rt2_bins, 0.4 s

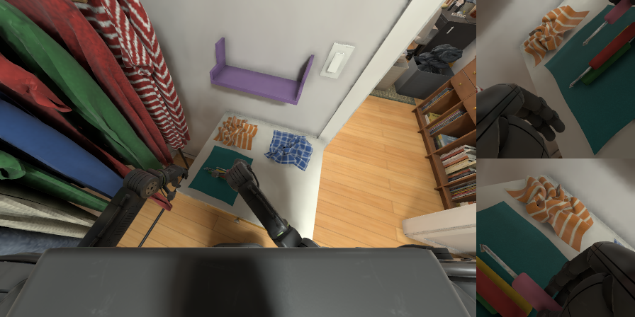R 439 27 887, 2 13 -99, 97 -24 -1, 11, tips 13 26 104, 18 50 106, 3 49 105, -11 46 102, -23 46 92. L 397 247 893, 1 0 -100, -93 38 -1, 29, tips 12 -18 105, 18 -60 105, 3 -60 105, -11 -60 102, -23 -62 92. Base. Head 0 57. Camera 125 26 1497, 54 -1 -84, 0 -100 2

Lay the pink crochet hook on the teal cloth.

0 142 156 119 128 128 128 255 127 128 128 128 128 128 128 128 128 128 128 128 128 128 128 128 128 128 128 128 128 163 128 128 128 128 128 128 128 128 128 128 128 128 128 128 128 128 128 128 128 128
